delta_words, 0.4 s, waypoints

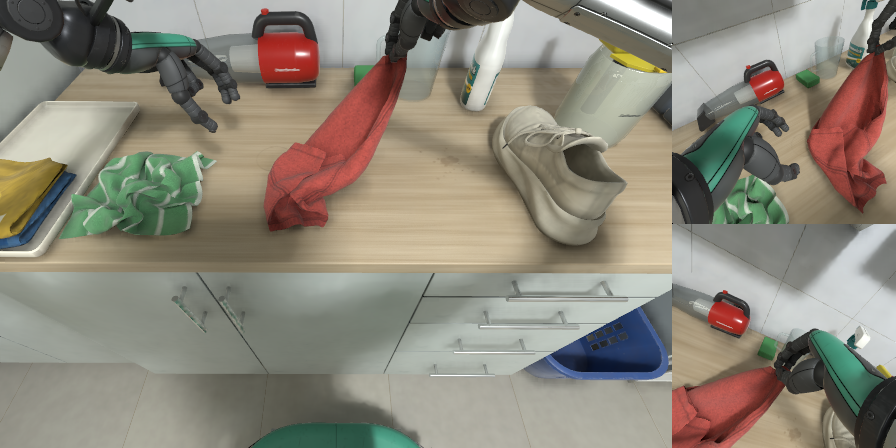R 88 221 479, -21 92 32, 9 -31 95, 0, tips 16 45 122, 24 54 124, 6 55 124, -10 43 56, -22 42 51. L -173 275 424, 43 90 -4, -19 5 -98, 54, tips 15 -12 124, 24 -82 125, 7 -81 125, -10 -40 66, -22 -39 59. Base. Head 0 46. Camera 1294, 0 80 61, 100 0 0

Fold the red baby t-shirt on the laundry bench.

R right 10 up 40 near 20 tipaway 6 ccw 2 tipright 1 open 1t501513494i498493497m499493496r500500500l501498502 L left 8 down 4 near 10 tipaway 1 tipright 2t500500500i500500500m500500500r500500500l500500500 B500500500 E502500
